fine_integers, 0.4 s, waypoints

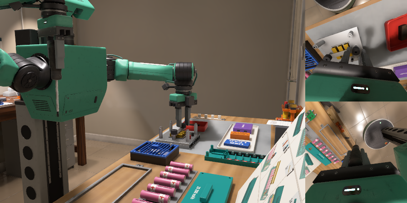R 333 -327 304, -1 0 -100, -95 32 1, 29. L 536 123 62, 0 -1 -100, 44 90 -1, 35. Base. Camera 877 -852 309, -43 89 -15, 90 44 -1
33346,-32698,30413,18308,-25383,-47,2874,53619,12278,6180,7168,30579,-102,3475,0,0,0

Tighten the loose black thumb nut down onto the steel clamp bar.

33342,-32667,30468,18311,-25387,-57,0,53649,12293,6126,-3116,31254,-70,3475,22,-57,3
